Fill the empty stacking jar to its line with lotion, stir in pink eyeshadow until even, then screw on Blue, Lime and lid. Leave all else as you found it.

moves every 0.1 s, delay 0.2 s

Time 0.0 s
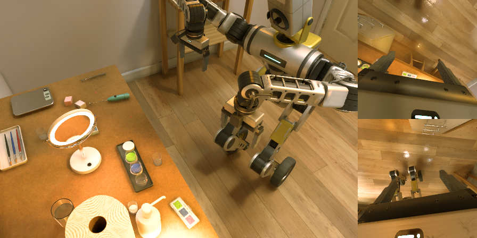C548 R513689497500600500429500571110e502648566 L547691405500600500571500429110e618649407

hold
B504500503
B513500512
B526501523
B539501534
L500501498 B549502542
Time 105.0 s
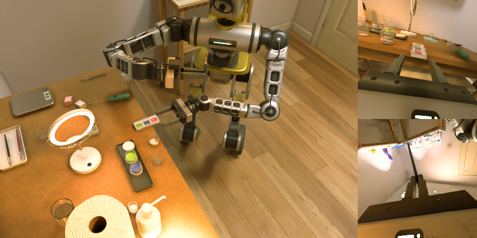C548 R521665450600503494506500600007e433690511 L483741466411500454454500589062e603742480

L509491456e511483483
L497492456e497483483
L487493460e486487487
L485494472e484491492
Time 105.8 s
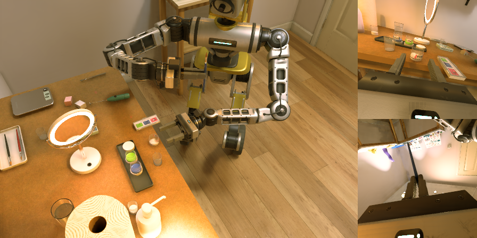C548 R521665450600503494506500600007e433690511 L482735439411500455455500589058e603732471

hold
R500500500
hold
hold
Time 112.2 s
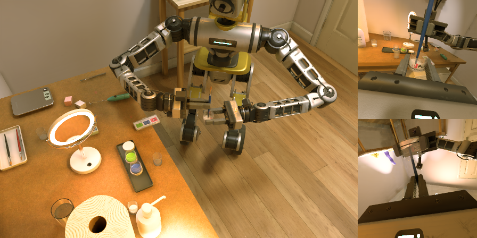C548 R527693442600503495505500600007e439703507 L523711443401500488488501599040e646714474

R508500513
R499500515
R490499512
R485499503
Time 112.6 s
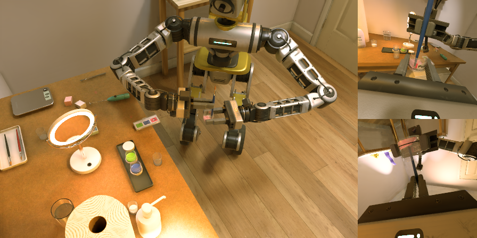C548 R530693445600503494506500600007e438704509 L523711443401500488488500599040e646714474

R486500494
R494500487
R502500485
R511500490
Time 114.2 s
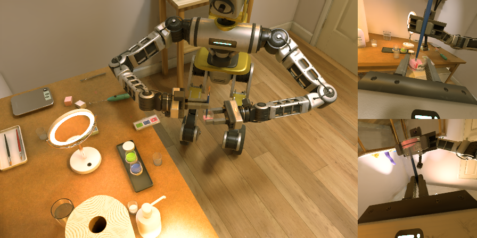C548 R528693441600503495505500600007e439703507 L523711443401500488488500599040e646714474

R505500515
R495500514
R487500509
R485500499
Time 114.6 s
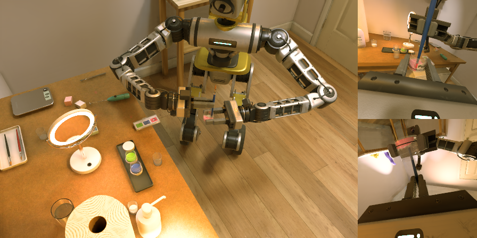C548 R530693446600503494506500600007e437704510 L523711443401500488488500599040e646714474

R488500490
R497500485
R506500486
R513500493
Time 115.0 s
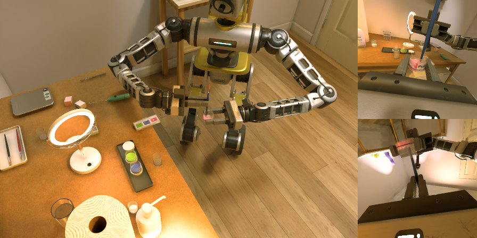C548 R525693444600503494506500600007e437704509 L523711443401500488488500599040e646714474

R516500502500500500500
R511500510
R503500515e492497509
R492500513
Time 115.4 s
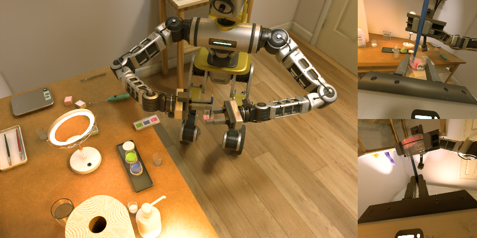C548 R530693442600503495505500600007e439704507 L523711443401500488488500599040e646714474

R486500507
R485501497
R489500489
R499499485
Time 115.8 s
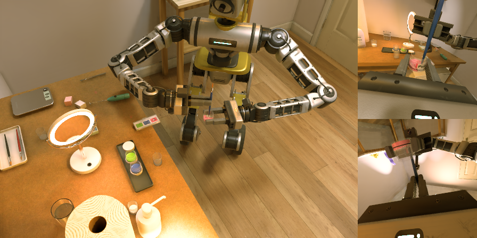C548 R526693446600503495505500600007e436703511 L523711443401500488488500599040e646714474

R509499487
R514500495
R514501503
R508500511
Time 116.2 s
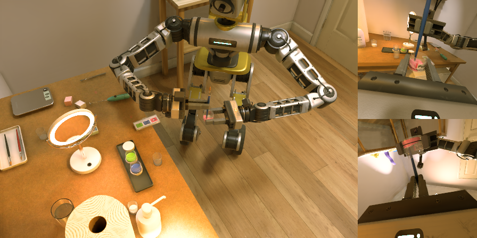C548 R528693441600503495505500600007e439703507 L523711443401500488488500599040e646714474

R500500514
R492500510
R488500503
R490500496
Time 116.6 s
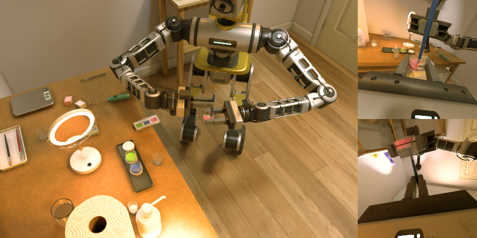C548 R529693446600503495505500600007e437704510 L523711443401500488488500599040e646714474

R495500492
R502500492
R506500494
R507500498
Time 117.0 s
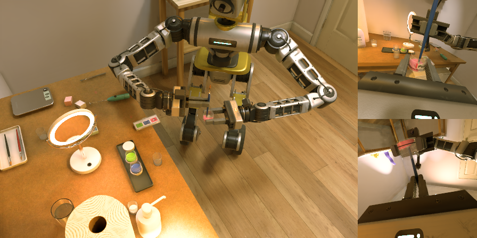C548 R526693444600503495505500600007e438703509 L523711443401500488488500599040e646714474

R506500502
R504500506
R500500507
R495500506
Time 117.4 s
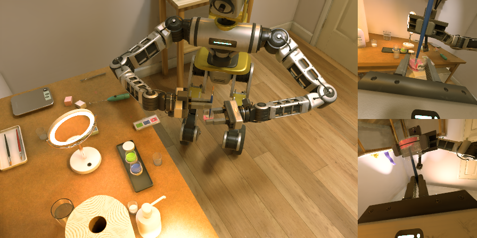C548 R529693443600503495505500600007e438704508 L523711443401500488488500599040e646714474

R492500502
R492500497
R494500493
R498500495
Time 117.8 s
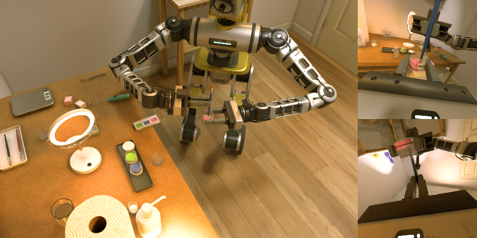C548 R526693445600503495505500600007e437704510 L523711443401500488488500599040e646714474

R500500498
hold
hold
hold
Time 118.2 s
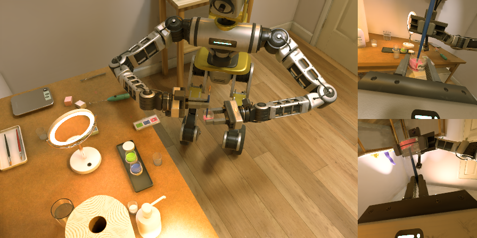C548 R526693443600503495505500600007e438704509 L523711443401500488488500599040e646714474

hold
hold
R504500496
R508500493
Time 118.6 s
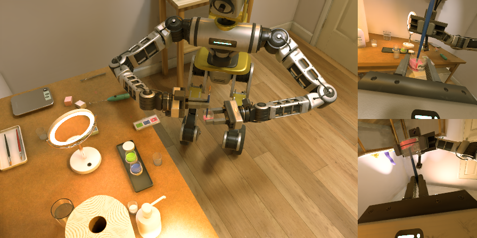C548 R526693443600503495505500600007e438704509 L523711443401500488488500599040e646714474

R512500497
R512500505e500497499
R506500513
R496499515
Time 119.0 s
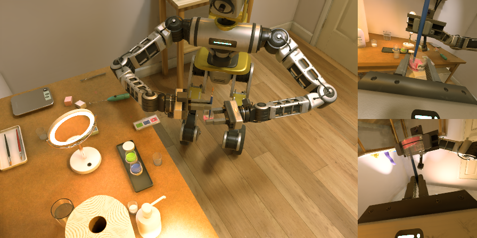C548 R530693442600503495505500600007e439703507 L523711443401500488488500599040e646714474

R488500509
R485500501
R488500492
R494500486
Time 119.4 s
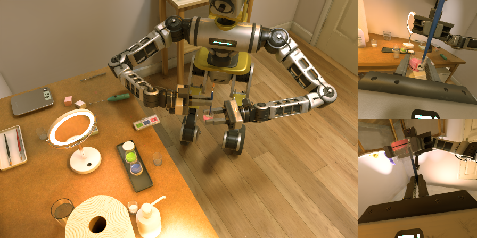C548 R527693447600503495505500600007e436703511 L523711443401500488488500599040e646714474

R505500486
R513500490
R515500500
R512500509
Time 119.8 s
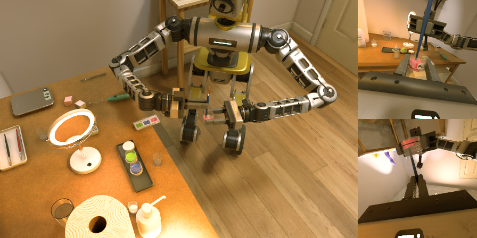C548 R528693441600503495505500600007e439703507 L523711443401500488488500599040e646714474

R504500514
R495500515
R487500508
R484500499
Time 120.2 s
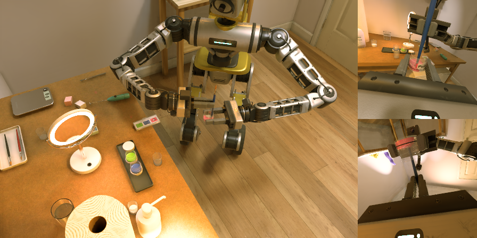C548 R530693445600503495505500600007e437704510 L523711443401500488488500599040e646714474

R489500490
R497500485
R507500487
R513500492
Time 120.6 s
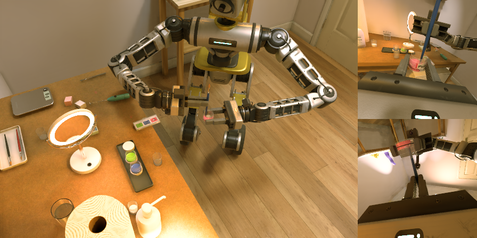C548 R525693444600503495505500600007e438704509 L523711443401500488488500599040e646714474

R514500502
R511500510
R502500515e491498510
R493500514e489497512
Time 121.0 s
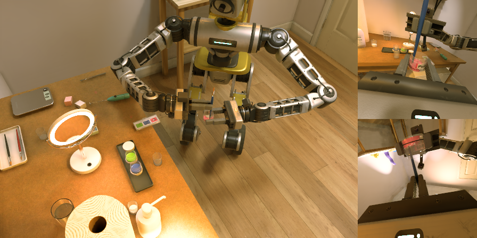C548 R530693442600503495505500600007e439704507 L523711443401500488488500599040e646714474

R486500506
R485500497
R490500489
R498500485
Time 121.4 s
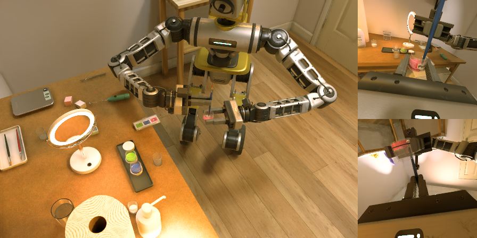C548 R526693446600503495505500600007e436703511 L523711443401500488488500599040e646714474

R509500487
R515500494
R514500504
R509500512
